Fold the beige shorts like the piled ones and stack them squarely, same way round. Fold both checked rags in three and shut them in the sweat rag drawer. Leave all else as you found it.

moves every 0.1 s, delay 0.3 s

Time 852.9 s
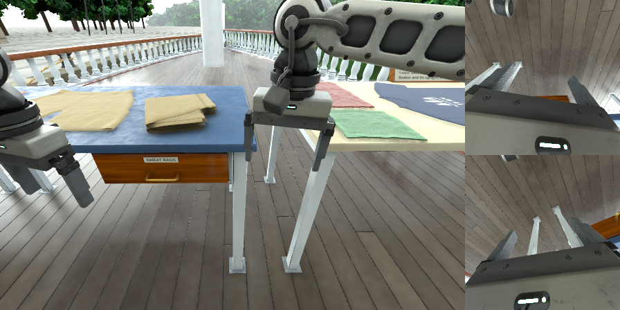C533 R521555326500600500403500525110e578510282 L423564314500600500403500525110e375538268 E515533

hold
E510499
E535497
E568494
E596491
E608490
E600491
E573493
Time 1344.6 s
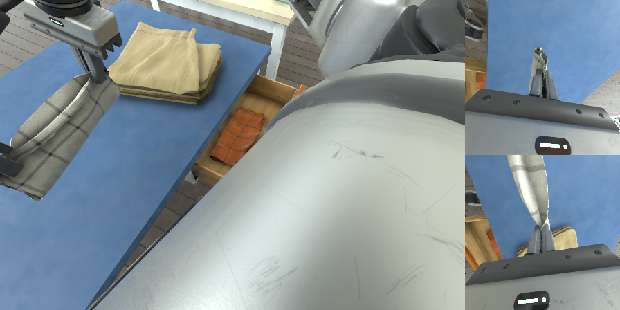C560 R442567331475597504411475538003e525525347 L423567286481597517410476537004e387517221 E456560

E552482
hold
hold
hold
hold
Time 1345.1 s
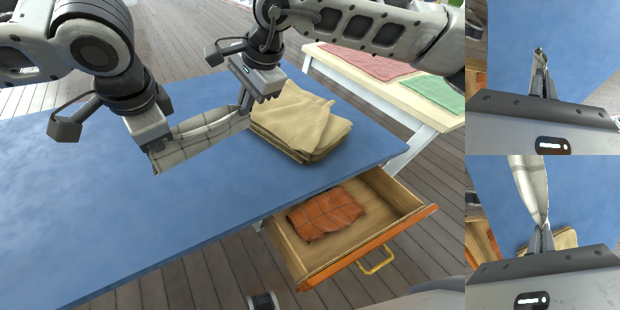C548 R506571343482597517448475582003e584528310 L465570317494597525447476581004e399521283 E490549

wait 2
B499500500
B491500498
B478500495
B469500494
B471500495
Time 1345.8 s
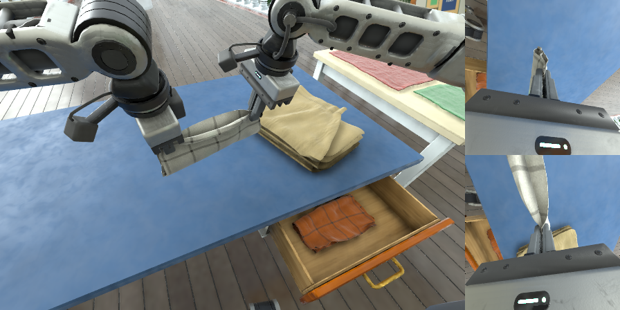C548 R510571342482597518450475583003e587528308 L468571317494597525449476583004e401521286 E492548

B484500497
B497500495
B502500487
B502500475
R501499499 L501499499 B501500463
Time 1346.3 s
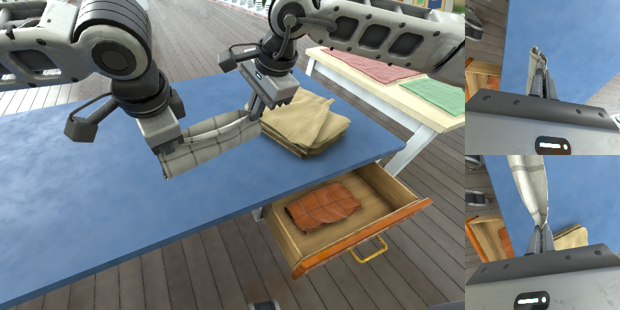C548 R510571342482597518450475583003e586528308 L468571318494597525449475582004e401521286 E492548

B500500454
R501500500 L501500501 B499500445
L501500500 B499500438
R501500500 B500500432
B500500427
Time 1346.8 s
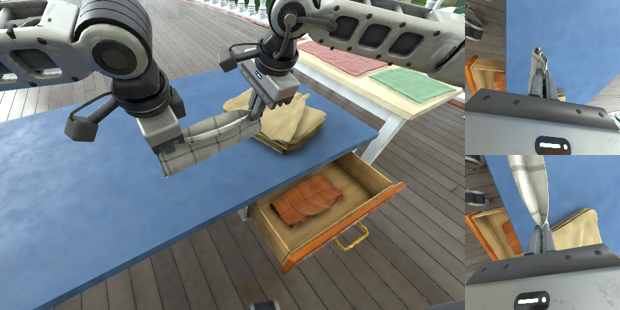C548 R510571342482597518450475583003e585528309 L468571318494597525449476583004e400521284 E492548

B500500424
R501500499500501500500 L500500500500501500500 B500500423
L500500500 B500500424
L500500500 B500500426
B500500430
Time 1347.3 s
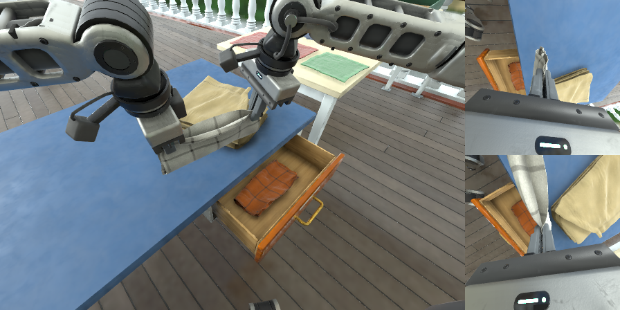C548 R510571342482597518450475583003e584528310 L468571318494597525449476583004e399521283 E492548

B500500436
B500500443
R499500500 B500500451
B500500460
B500500471
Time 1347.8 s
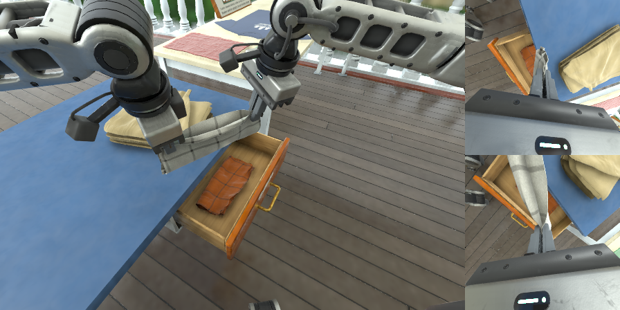C548 R510571342482597518451475583003e585528309 L468571318495597525449476583004e400521284 E492548

L499500499 B500500482
R499500500
L499500500
R499500501 L499500500
R500499501500500500500
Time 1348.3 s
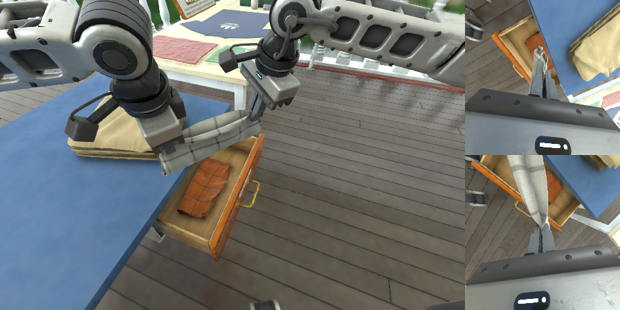C548 R510571342482597518451475583003e587528308 L468571318495597525449476583004e401521286 E492548

R500499500 L500500500500500500500
hold
hold
hold
hold
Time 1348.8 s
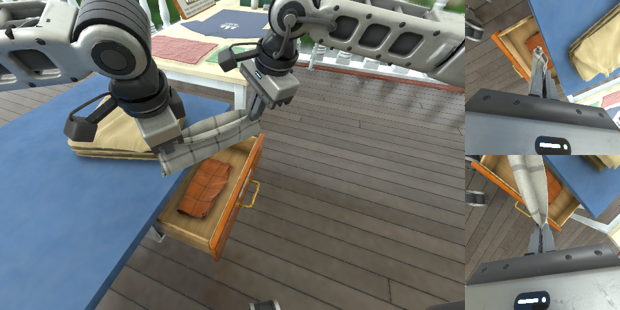C548 R510571342482597518450475583003e587528308 L468571318495597525449476583004e401521286 E492548

R499505507499495499500 L504505500499495500500
R498510514498490498500 L508510500498490499500
R498513516498489498500 L509513500497489499500
R498513515498489498500 L509513500497489498500
R497514514498488498500 L509513500497488498500
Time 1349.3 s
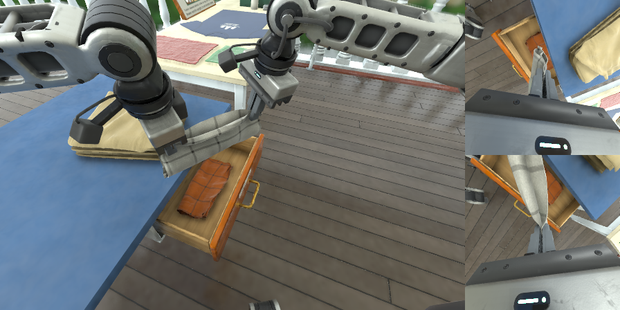C548 R510572345482597516446477581003e586529308 L469572318494597524445477580004e402522287 E492548

R497515514499488498500 L510514500497488499500
R497516513499489497500 L510515500498488499500
R497516512499489497500 L510516500498488498500
R496516512500489496500 L510517500497489498500
R496517512501489495500 L512518500497490498500
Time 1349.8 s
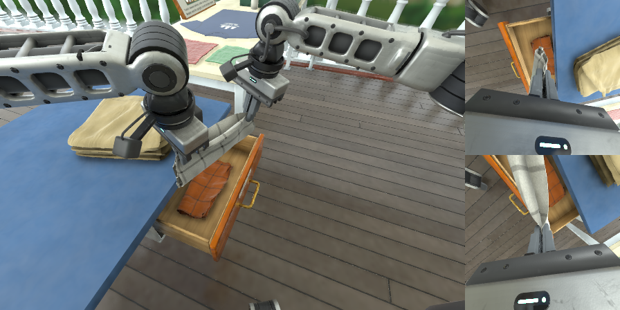C548 R508580353483598509428482567003e580532310 L474580318491598517428482567004e408526291 E492548

R496519512501490495500 L513518500497489497500
R495519512502490495500 L513519500497489497500
R494520511502490495500 L512521501497490498500
R495521509502490495500 L511522500497490498500
R497522507502490495500 L509522500497490498500e508511502
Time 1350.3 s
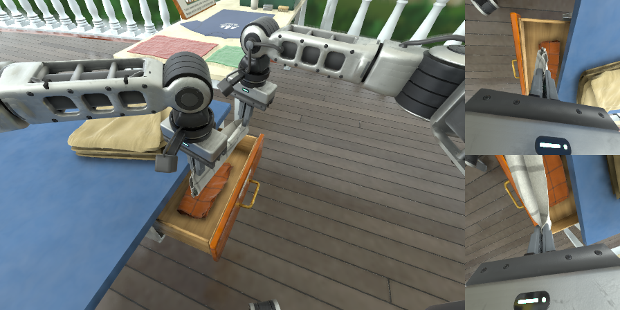C548 R506590359490599506415488551003e571535313 L480590318493599509415489551004e414532294 E492548

R498523504502491495500 L506522500497491497500
R499524502501494496500 L503524500497494497500
R500526501499498497500 L501526500498498497500
R500527500499500497500 L501527500499500497500
R500528500499500497500 L500528500499500497500
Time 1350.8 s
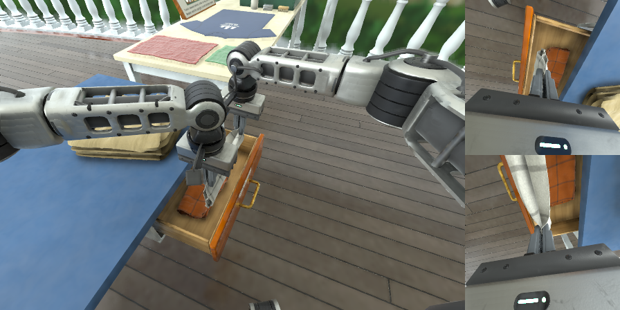C548 R504602363498600508406495535003e562539314 L485602318496600502407495535004e419539295 E492548

R500527500499500497500 L500527500499500497500
R501525500499500498500 L500525500499500497500
R501522499500500498500 L500523500
R501521499500500498500 L501521499500499498500
R501519500499500498500 L502518499e501507498
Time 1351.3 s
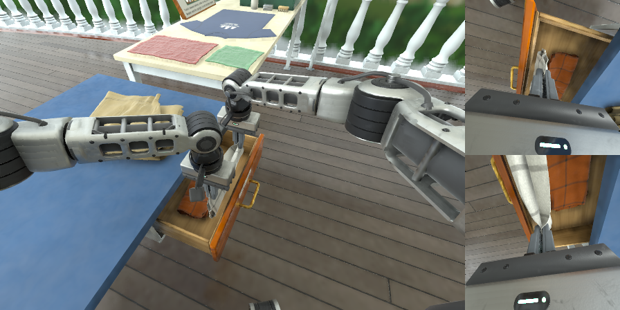C548 R504617363504600506406501535003e556546314 L486617318501600500406501535004e419548293 E492548

R502517500 L501516500499500498500e502505499
R502515499500500499500 L502515500
R502513499500500498500 L502514499
R501507499 L501508499500500499500
R500502500
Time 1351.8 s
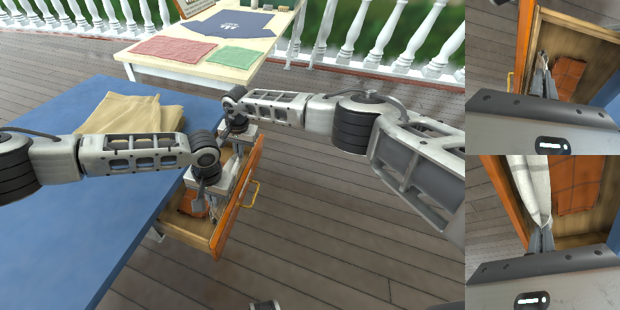C548 R505628363506600505406504535003e551551312 L486628318504600498406504534004e419554292 E492548

hold
hold
hold
hold
hold
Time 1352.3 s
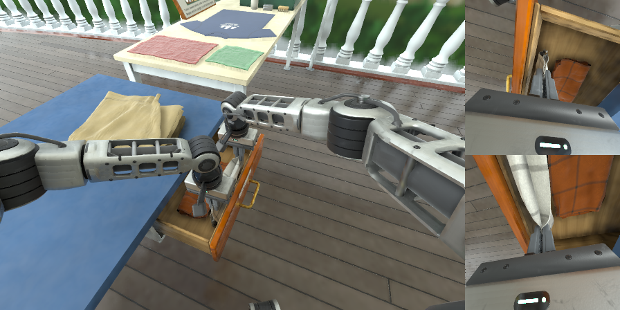C548 R505631363508600505406506535003e549553312 L486631317505600498406505535004e420556291 E492548

hold
R502501499 L502501499
R504503498 L504502499
R505503498 L506503498
R505503498 L506503498
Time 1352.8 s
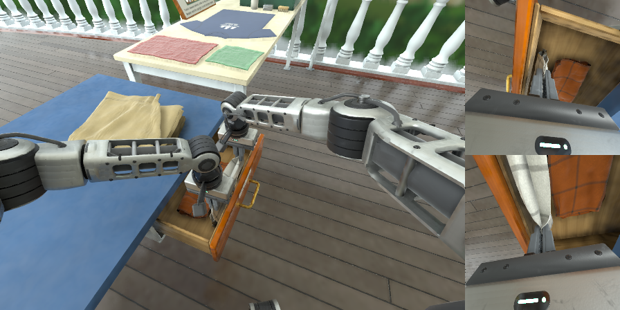C548 R505631363508600505406506535003e549553312 L487631317505600498406505535004e420556291 E492548

R506502497 L506502497
R507501497 L506501497
R507500497 L507501497
R510500496 L508500497
R511500496 L510500496
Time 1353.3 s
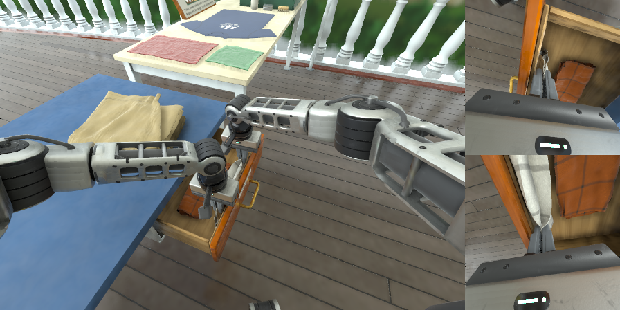C548 R508632361508600505406506535003e553554312 L490632316505600498406505535004e422557291 E492548

R512500495 L510500496
R512500495 L511500496
R513500495 L511500495
R514500494 L512500495
R514500494 L513500495
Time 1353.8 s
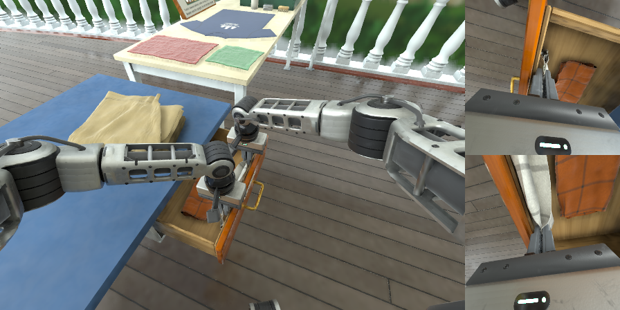C548 R512632360507600505406505535003e559553311 L494632314505600498406505535004e426558292 E492548

R515500494 L513500494
R515500494 L514500494
R516500493 L514500494
R516500493 L515500494
R517500493 L515500493
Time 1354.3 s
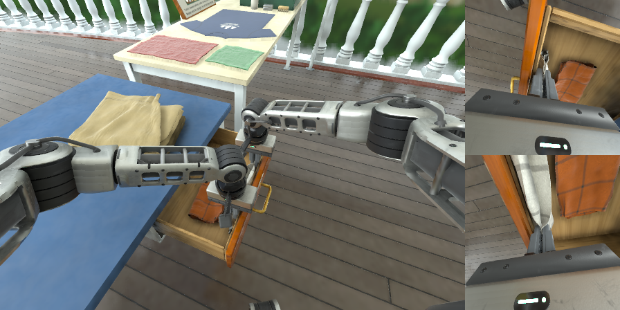C548 R519632357507600505406505535003e566553311 L501632312505600498406505535004e431559293 E492548

R517500493 L515500494
R512500495 L510500496
L504500498
hold
hold
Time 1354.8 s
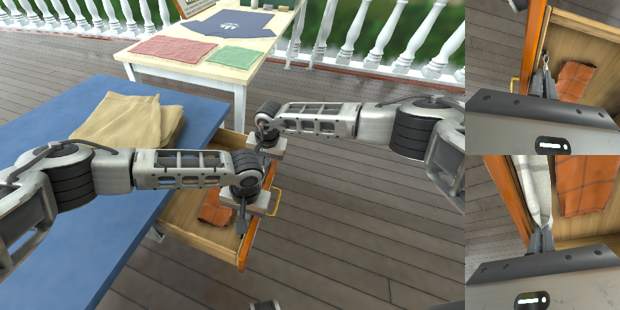C548 R526632354507600505406505535003e574552309 L508632309505600498406505535004e437560293 E492548

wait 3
R500494500499499501500 L498493500500499501500e499493503
R497487501500499502500 L495487501501499502500
R493483503501500502500 L492485504501500503500
R488485505501500503500 L488486505501500504500
R483487507502500505500 L483486507502500505500
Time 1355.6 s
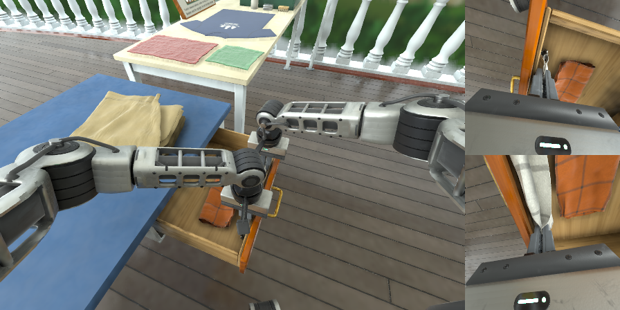C548 R526630354506600505406504534003e576551309 L508630309504600499406504534004e437559293 E492548

R479487509503500506500 L479487509502500506500
R474489510503499506500 L475490511502500506500
R471492512503499506500 L472493512502500506500
R470496513502500506500 L469496512503500506500
R470499512502500505500 L469499512503500506500
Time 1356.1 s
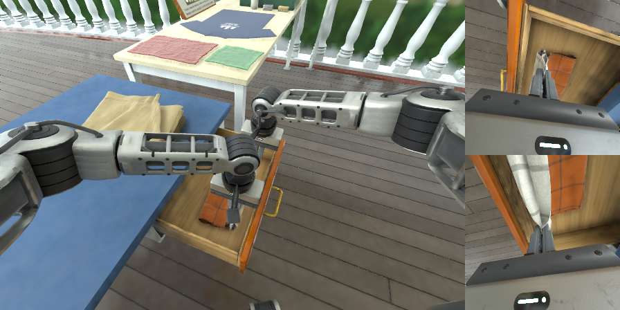C548 R517622358497600509406495534003e574549310 L499622312495600502406495535004e434553295 E492548

R469500512503499505500 L469500512502499506500e485490499
R469500512503499505500 L470500512502499505500
R473500511502500505500 L473500511502500505500
R477500509502500505500 L477500509502500505500
R482501508502500504500 L482500508501500504500
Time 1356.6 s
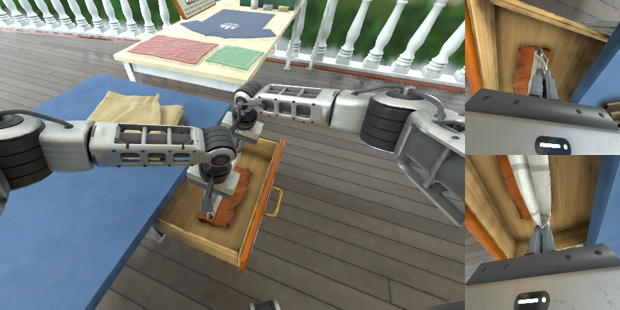C548 R501621364487598513407484533003e563550312 L482621319484599507407483534004e425549295 E492548

R486501506 L486501506501500503500
R488501505501500502500 L487502505
R489502504 L489502504501500501500
R492503503501500502500 L493502503
R495503503 L495503502500500502500
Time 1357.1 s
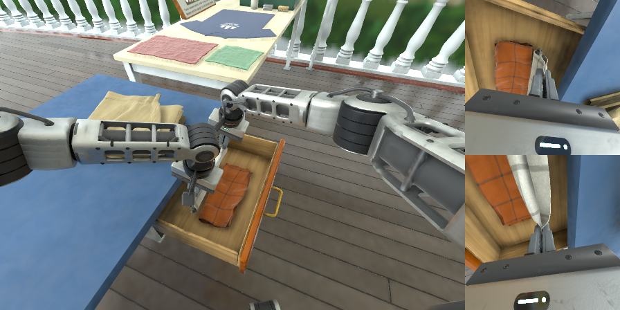C548 R490621369481597515408477533003e552551312 L471621324478597509409476533004e420547294 E492548

R498504502 L497504501
R498504501 L499505501
R499505500 L499506501
R500506500 L500506500
hold
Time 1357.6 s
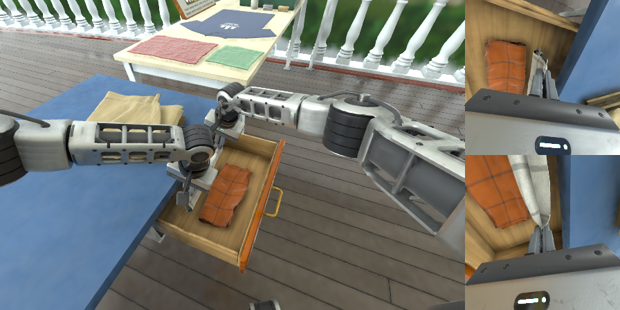C548 R487623370479596516409475533003e548553312 L468623325476597509409474533004e418547293 E492548

R500501500
R500500500 L500500500
hold
hold
hold
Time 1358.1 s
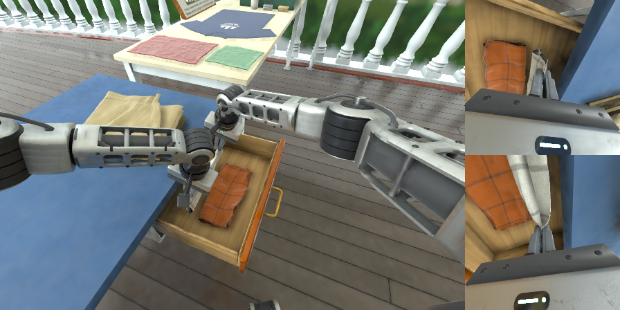C548 R486625370479596516409475533003e547554311 L468625325476597509409474533004e419548293 E492548

hold
hold
hold
hold
hold
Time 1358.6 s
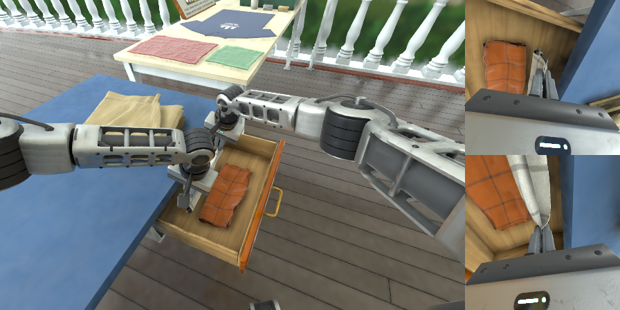C548 R486625370479596516409475533003e547554311 L468625325476597509409474533004e419548293 E492548

hold
R504502498 L504501498
R508503497 L508503497
R508504497 L508505497
R507505497 L507505497
R505507498 L505506498
R504507499 L503507499
R503508499 L503508499
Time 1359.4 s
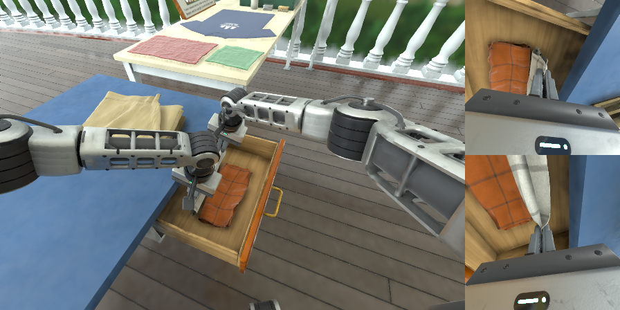C548 R489626369479596516409475533003e550554311 L471627324476597509409474533004e421549294 E492548

R504508498 L504508498
R506508498 L505508497
R508507497 L507507497500500499500
R509507496500499499500 L510507496
R511508495 L512508495500500499500
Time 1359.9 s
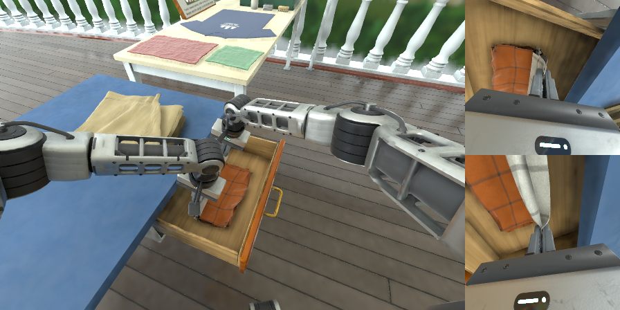C548 R492631368479596516409475533003e552556311 L473631323476597509409474533004e423552294 E492548

R514510494499500498500 L514510494499500498500e510505501
R515512494498500497500 L515512494499500497500e510506500
R516513494498500497500 L516513494499500497500e510508499
R515514494499500497500 L515513494499499497500
R514513494499500496500 L514513494499499496500
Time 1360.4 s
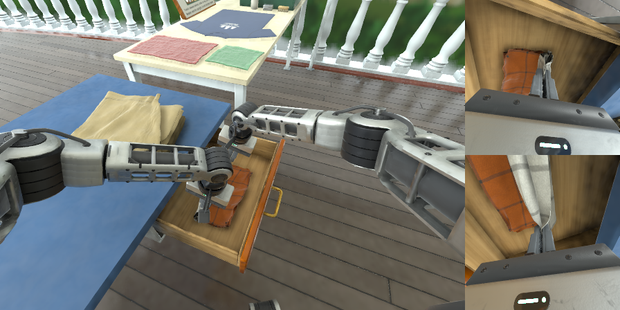C548 R498635365482597515408477533003e557558310 L480635320479597508409477534004e427555294 E492548

R512512495498500496500 L512512495499500496500
R510511496498500496500 L511511496498500496500
R509511496498500496500 L510510496498500495500
R508509497498500495500 L508510497498500494500
R506508497498500494500 L505508498498500495500
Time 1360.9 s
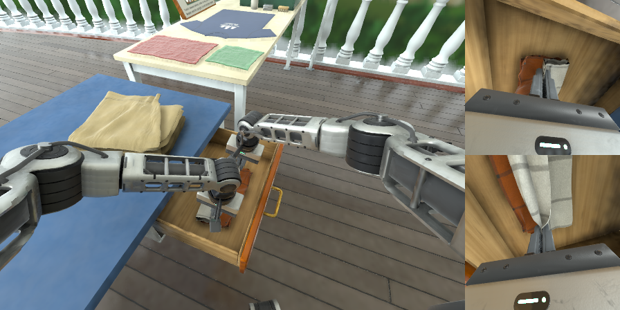C548 R506643362488599512407485533003e559560309 L487643317485599506407484534004e432560293 E492548

R504504499499500496500 L503504499499500497500
hold
R501500500 L500500500500500499500
hold
hold
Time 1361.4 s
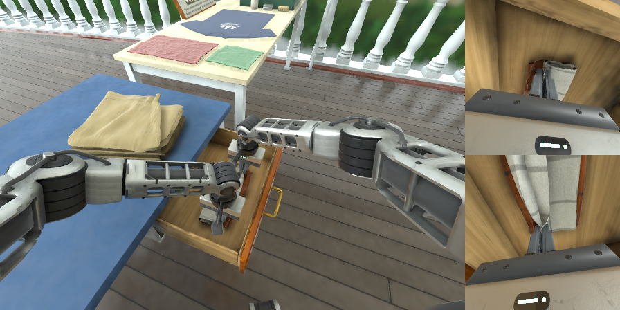C548 R509646361496599509406493534003e556562308 L490646316493600503406493534004e432563291 E492548

hold
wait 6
R499501500499500497500 L500501500499500497500
R499502500498500495510 L499502500498500495510
R498501501498500496508 L498502500498500496508
R499501501499500498511 L499501500499500498520
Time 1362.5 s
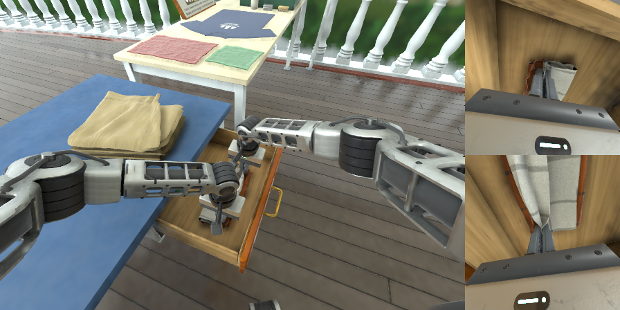C548 R509647361496600509406494534003e556562308 L490646316494600503406494535004e432563291 E492548

R499501501500500499500
R499501500500500499524 L499501500499500499532
hold
R499501500500500499500 L499501501
R501501500499500498500 L501501500500499498500
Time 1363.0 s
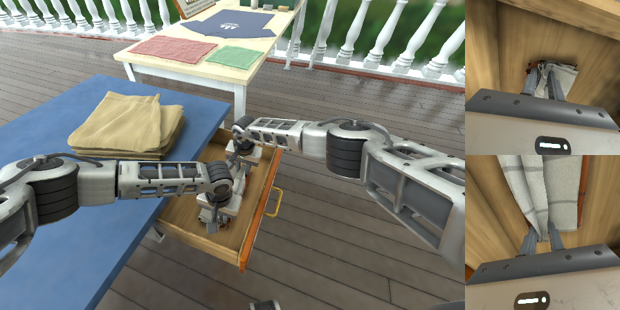C548 R508647361502600507406499534035e550562308 L490647316499600501406499535035e429564290 E492548

R504502499499500497500 L504502499499499497500
R506502497499500497500 L506502497498500497500
R507502496499500497500 L508502496498500497500
R509501496498501496500 L509501496499500496500
R510500496498501495500 L510500496499500495500
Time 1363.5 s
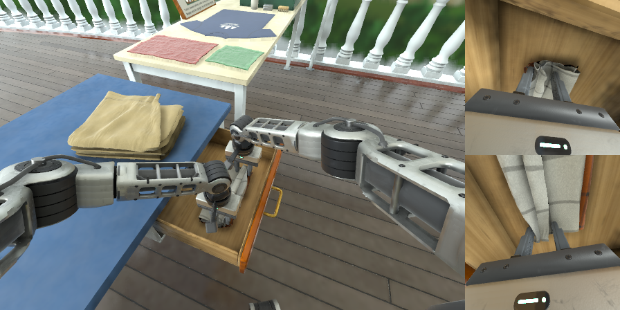C548 R509648361505600506406503534035e548562308 L491648316503600499406503534036e428565289 E492548

R511499496498500494500 L511499496498500494500
R512499496497500494500 L511499496497500494497
R509499496497500494500 L509499496497500494500
R506497497498500495500 L507498498498500495500
R502490499500500499500 L502491499500500499500
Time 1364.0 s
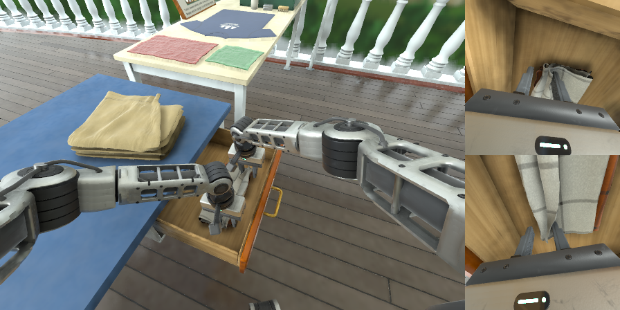C548 R515648359514599502407513535035e549562308 L496648314512599496407513534036e429567288 E492548

R500482501501500502500 L499482500501500502500e497487506
R498474502502500504500 L497473501502500504500
R496468501502500505500 L496468501502500505500
R495465501501500505500 L495466502502500505500
R494465502501500505500 L495465503501500505500
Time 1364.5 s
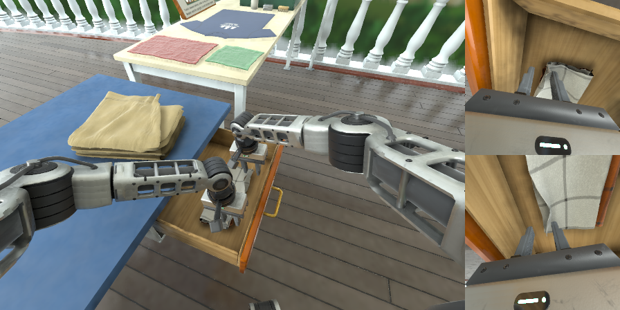C548 R516643358517599501407516534035e551559309 L498643313515599494407516534033e427566289 E492548

R493464503502500505500 L493464503501500505500
R493465503502500505500 L493465502502500505500
R496478502 L496478502
R499493500 L499493501
hold
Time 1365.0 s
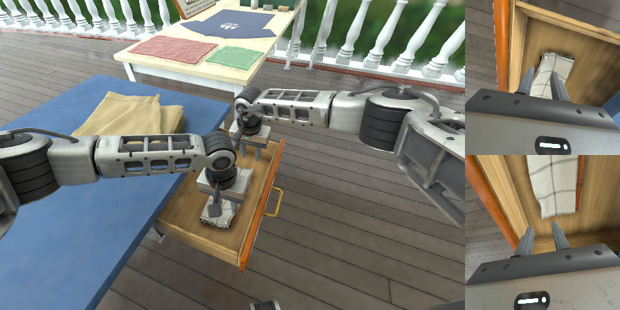C548 R513623359508600505406505535035e562550312 L495623314505600498406506534033e425555293 E492548

hold
hold
hold
R507497493502499505494 L497491496500503501506e497491502
R514494484503499509489 L493481492500506502510
R518494481503500510500 L491477491501507502500
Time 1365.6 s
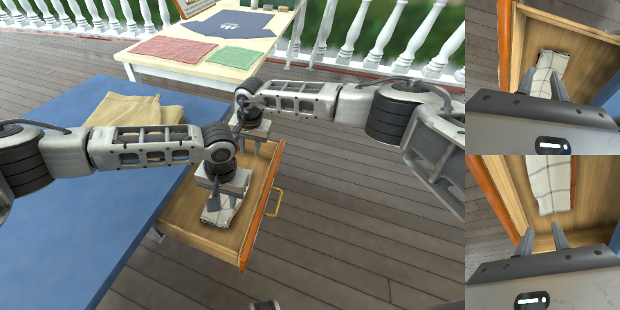C548 R513619360506600505406504535035e564547313 L494619314504600499406504534033e424552294 E492548

R516495480503500510495 L489478491501507501505
R516497479503500510500 L487479491500507501500
R517499479503499511494 L485480491500507501504
R518501478503499512500 L484480490500507501500
R519503477503499513495 L483480490500507502506
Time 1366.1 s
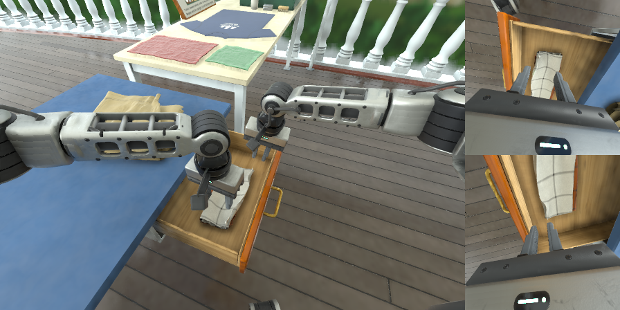C548 R520616351490599511407487534019e583546307 L490609310501600500410501544048e420546294 E492548

R520506475503500513500 L482481490500509501500
R519508475502500513493 L481482490500511500505
R515510478502499514500 L477482489500511500500
R510512481503499513500 L475482490499511501506
R504518483503500511500 L473483490499511501500e475486485
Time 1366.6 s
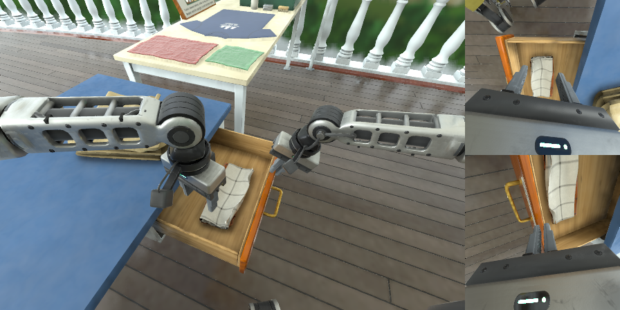C548 R530618338467593517412463531000e605547292 L480598305500600500419500558063e411539291 E492548

R499524485503500510500 L470484489500511500506
R498527488504500510500 L467484489500511500500
R497526492504500509500 L466484489499511500505
R493521498502500506500 L464484490499511500500
R488513503501500503500 L465486490500511500500
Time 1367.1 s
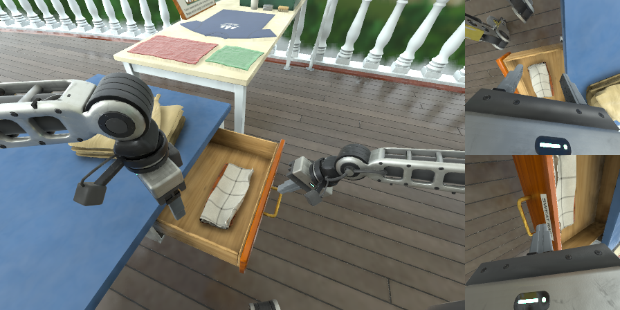C548 R534628328447582522423443528000e615549279 L465589299500600500433500574075e397533283 E492548

R491506503 L478491493
L493497498500502501500
hold
hold
L512507507500506500495
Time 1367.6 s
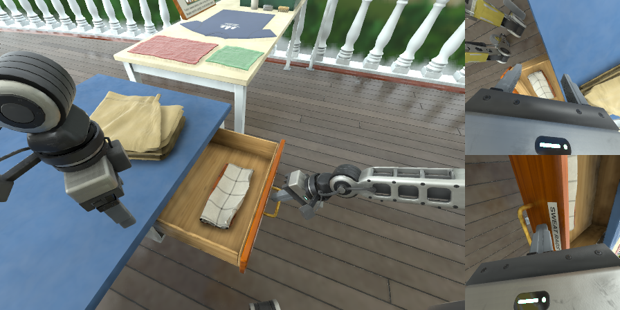C548 R530636328441577524428436526000e613555279 L450582294500600500446500584080e383530268 E492548

L523513514499513500490
L527516517499516500500
L526516516500516500495e523505524
L525517514501516500500e522505521
L525518514500515499495
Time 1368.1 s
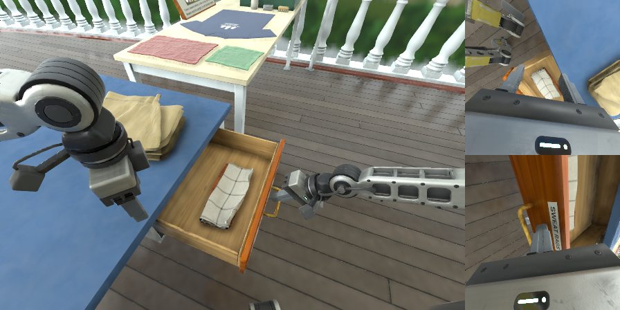C548 R530636328441577524428436526000e612555279 L456585298499600499458500591070e387531273 E492548

L523519514500515499500
L522520514500516500495
L522521513500516500500
L521522513500515499496
L521523513501513499500
